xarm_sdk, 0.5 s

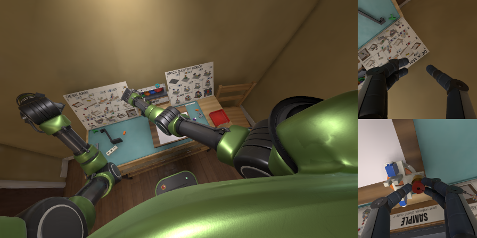R 625 32 117, -1 0 -100, 20 98 0, 20, tips 0 -19 145, 12 17 145, -12 19 146. L 634 445 421, 63 21 -75, 40 74 54, 36, tips 0 27 145, 12 -26 146, -12 -26 146. Base. Camera 99 -19 891, 47 -17 -87, -33 -94 0
right.set_servo_cartesian([625.4, 32.5, 116.6, 179.9, -0.4, 168.3])
right.set_gripper_position(134)
right.move_thumb(0.0, -19.0, 144.7)
right.move_index(11.5, 16.9, 145.4)
right.move_middle(-11.5, 19.0, 146.4)
left.set_servo_cartesian([634.1, 444.9, 421.4, 144.2, 22.6, 136.3])
left.set_gripper_position(244)
left.move_thumb(0.0, 27.2, 145.4)
left.move_index(11.5, -25.9, 146.3)
left.move_middle(-11.5, -26.3, 146.5)
base.move(0.0, 0.0, 0.0)

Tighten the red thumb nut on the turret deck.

right.set_servo_cartesian([624.9, 32.3, 118.8, 179.5, -0.2, 236.2])
right.set_gripper_position(189)
right.move_thumb(0.0, -22.8, 144.7)
right.move_index(11.5, 22.3, 146.5)
right.move_middle(-11.5, 22.5, 146.4)
left.set_servo_cartesian([633.6, 444.7, 421.7, 144.2, 22.6, 136.3])
left.set_gripper_position(245)
left.move_thumb(0.0, 26.4, 145.3)
left.move_index(11.5, -26.3, 146.2)
left.move_middle(-11.5, -26.4, 146.4)
base.move(-0.1, -0.1, 0.0)
